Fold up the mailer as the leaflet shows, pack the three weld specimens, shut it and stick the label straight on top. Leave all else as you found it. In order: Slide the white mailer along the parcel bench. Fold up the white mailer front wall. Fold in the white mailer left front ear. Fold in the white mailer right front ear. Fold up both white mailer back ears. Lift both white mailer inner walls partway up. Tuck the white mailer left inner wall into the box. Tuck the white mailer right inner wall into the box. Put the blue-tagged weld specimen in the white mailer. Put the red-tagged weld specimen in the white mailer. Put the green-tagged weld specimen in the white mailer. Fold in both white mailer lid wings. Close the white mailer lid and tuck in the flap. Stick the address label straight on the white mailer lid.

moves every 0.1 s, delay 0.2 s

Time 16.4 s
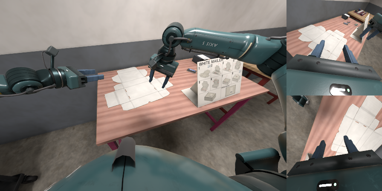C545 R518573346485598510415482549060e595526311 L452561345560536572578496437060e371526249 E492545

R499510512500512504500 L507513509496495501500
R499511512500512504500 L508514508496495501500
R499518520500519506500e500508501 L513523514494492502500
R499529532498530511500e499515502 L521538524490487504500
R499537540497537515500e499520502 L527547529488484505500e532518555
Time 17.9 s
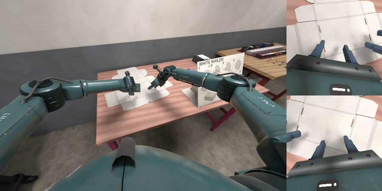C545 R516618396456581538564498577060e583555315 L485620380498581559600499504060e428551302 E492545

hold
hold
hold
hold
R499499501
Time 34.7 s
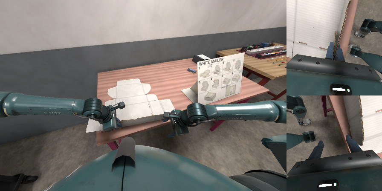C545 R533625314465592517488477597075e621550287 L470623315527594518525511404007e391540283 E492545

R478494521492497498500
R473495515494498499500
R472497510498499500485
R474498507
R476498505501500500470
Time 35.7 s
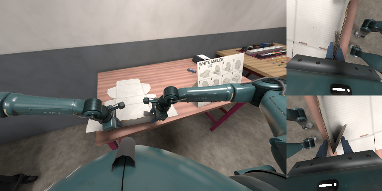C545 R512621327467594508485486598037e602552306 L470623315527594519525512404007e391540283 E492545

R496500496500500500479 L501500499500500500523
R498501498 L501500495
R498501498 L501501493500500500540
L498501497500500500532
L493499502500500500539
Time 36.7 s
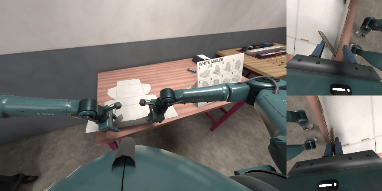C545 R509622324467594509485486598012e599552308 L465622314527594519524512404063e387539279 E492545

R506500504500500500536 L485470499499499500500
R511496509 L489478509496491500500
R514492511 L489488519494481499500
R519487511 L488493526492475499500
R521480509499500500484 L487494529491472498500
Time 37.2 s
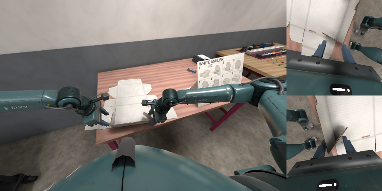C545 R512621324466594509485486598057e602552306 L456608316527595518530510405051e380531270 E492545

R518473505 L487494529491471498500
R514470506499502500500 L486494529491471499500e510493512
R508476521495516499500 L486497529491472499500
R504485538489533497500e486491513 L487501530492472499500
R502490548486542497500e479491518 L487508530492471500500
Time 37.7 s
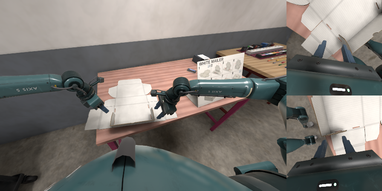C545 R521611328466594508485486598050e610545300 L449605329521597515570495428051e384529275 E492545

R502492551486545497500e474492520 L487514528492471501500
R502501551487546496500 L488518527492472502500
R502510550488545494500 L488521527492473502500
R502522549488544493500 L488524527493474502500
R501532545490543493500 L489525524493476502500
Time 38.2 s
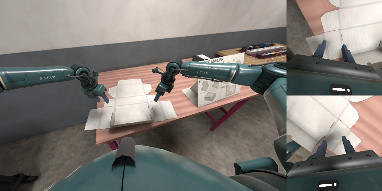C545 R523604354477597506558509581050e598541310 L441610347514599507598488482051e393531285 E492545

R500539535493534494500 L494525516495483502500
R499540524495523495500 L498524508498492501500
R499528513498512497500 L499516503500497500500
R500511504500504499500
hold
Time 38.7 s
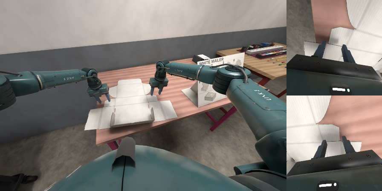C545 R523618374489599499596511527050e575549318 L437622357509600500598491519051e404540293 E492545

hold
R499509498501501500500 L500508504500502500500
R499516497500503500500 L501516507500503500500
R499516497500503500500 L502516506500503500500
R499511497500502500500 L501511505
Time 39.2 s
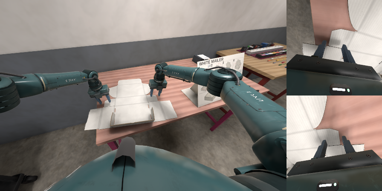C545 R523624376490600499598510518050e573552319 L437626358509600500598491519051e406542294 E492545

R497505498 L502506503501501500500
R495502499 L505502502
R493502499500500500500 L507502502500501500500
R491501499 L508502501
R492498499500500502500 L507499501
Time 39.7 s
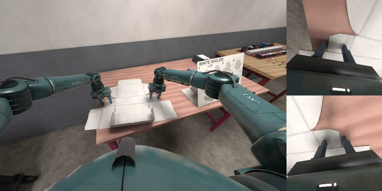C545 R522629375491600499598509515050e572554318 L438630361509600500598491516051e409546296 E492545

R495495499500500503500 L505495500500500497500
R494488499499499506500 L506489500501500494500
R493483499499499508500 L507484500501501492500
R491479499499500509500 L509479501502501491500
R487477498499500510500 L513476502502500490500
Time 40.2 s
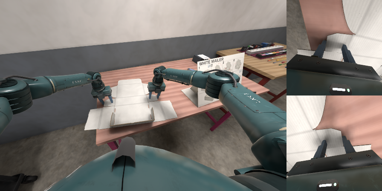C545 R520627374488599499598512515050e573553318 L439628360511599500598489516051e409545296 E492545

R483476497498499511500 L517476503502500489500
R479477496498499511500 L522477503501500488500
R474481496498500512500 L526481503501501488500
R471485495498500513500 L530485504502501488500
R468492495498499513500 L533492504502500487500
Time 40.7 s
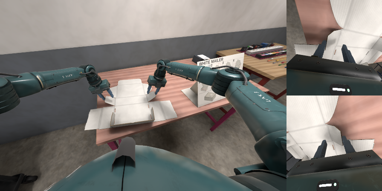C545 R515614374473596497595527515050e577550318 L445616362527596503595473516051e404542294 E492545

R467498495497499512500 L534499505501500487500
R467507495498500510500 L533508505501501489500e511511506
R469515495498500508488 L530516504501500492488
R477525497499500505500 L522526503500500496500
R487532498499500501480 L513531501500500499484
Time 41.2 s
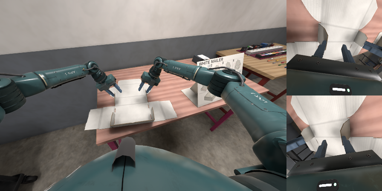C545 R501608372455589494588546514049e574552319 L459609364545589506588455514050e406544295 E492545

R495529499500500498500 L506528500500500501500
R500525500501500496492 L500525500500500503491
R505521501501500495500 L495522499499500505500
R508517502501500495500 L492516499499500506500
R507510501501500496500 L493510499
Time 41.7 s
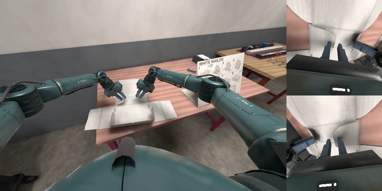C545 R492621370452587493586549513021e566559318 L468622365548587506586451514022e413552297 E492545

R505507501 L494508499500500503500
hold
R505505501 L494506499
R506498501500500498500 L492499499
R509490501500500496510 L490490499498499504511
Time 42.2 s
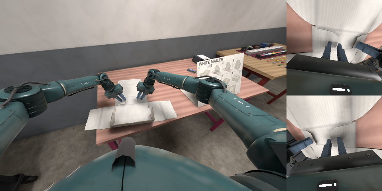C545 R493626371456590494589544514020e565560318 L467627365543590506589456513019e414552298 E492545

R510480502501500494500 L489481499499500506500
R514476502501500492522 L487476498499500508525
R516479502501500490500 L484479497498500511500
R518481502502500488511 L482481496498500513512
R521475496502500488500 L481475490498500511500
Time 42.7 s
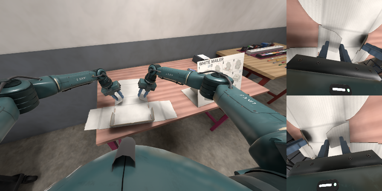C545 R499619371464593495592536515039e568554319 L461620364535593505592464515038e411546297 E492545

R527470489501500490500 L477469482498500509500
R540479483501500493500e538478493 L466479473499500507500
R552494480500500496500e548487487 L457494466499500504500
R555506478500500497500 L454507462499500503500
R555514476500500497500 L455514461499500503500
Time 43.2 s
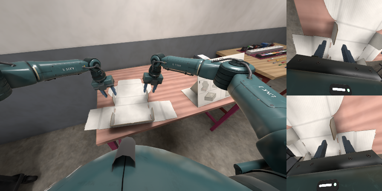C545 R514607367483598499597517515050e579543318 L448608356517599502597483515050e403533293 E492545

R553520474500500497500 L457518461499500503500
R548524474500500497500 L460523462499500504500
R536530480500500497500 L471530470
R523533487 L482533480499500502500
R511522494499500499500 L491522490
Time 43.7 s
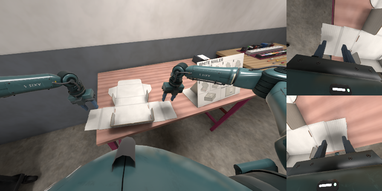C545 R543615354488599500598512515050e604544306 L424616334511599501598489516050e383533275 E492545

R503507498 L498507497
hold
hold
R499508501 L501509501e503501504
R497515501 L501516501e504505506
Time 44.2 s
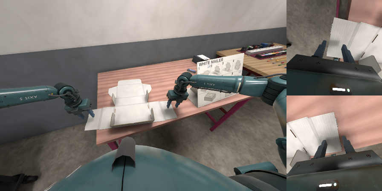C545 R549624350490600499598510515050e608547303 L419625329509600500598491516050e381536272 E492545

R497516500 L501516500e503507505
R497511500 L501512500e502504503
R497506499 L503506500
R495502500 L505501501
R493502499 L506500501
